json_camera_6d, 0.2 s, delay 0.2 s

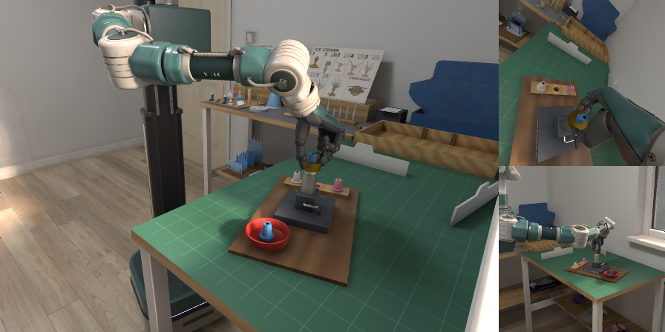R 135 -12 648, -3 92 40, 83 -20 52, 34, tips 14 23 124, 24 72 125, 6 72 125, -10 40 63, -21 39 57. Camera 1179, 4 -92 -39
{"arm": {"position": [0.135, -0.012, 0.648], "rotation": [-0.557, -0.348, 0.754, 0.830, -0.199, 0.521], "gripper": 0.034, "thumb": [0.014, 0.023, 0.124], "index": [0.024, 0.072, 0.125], "middle": [0.006, 0.072, 0.125], "ring": [-0.010, 0.040, 0.063], "little": [-0.021, 0.039, 0.057]}}

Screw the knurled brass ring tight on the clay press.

{"arm": {"position": [0.136, -0.014, 0.649], "rotation": [0.059, -0.400, 0.915, 0.998, 0.047, -0.044], "gripper": 0.019, "thumb": [0.017, 0.042, 0.119], "index": [0.023, 0.061, 0.123], "middle": [0.005, 0.061, 0.122], "ring": [-0.010, 0.041, 0.059], "little": [-0.021, 0.040, 0.054]}}
